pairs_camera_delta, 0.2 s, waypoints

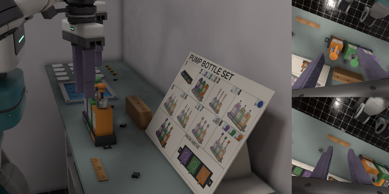R -149 -16 884, -1 94 33, -58 -28 77, 37. L -169 -109 1052, -1 94 33, -74 -23 64, 79. Base. Camera 509, 2 -94 -33

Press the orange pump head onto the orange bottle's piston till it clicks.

R: position x=+0 y=+0 z=+0 | L: position x=-10 y=+0 z=+0 rotation rx=+0.1 ry=-0.1 rz=+0.3 | base forward=-1 left=+0 turn_left=+0.0
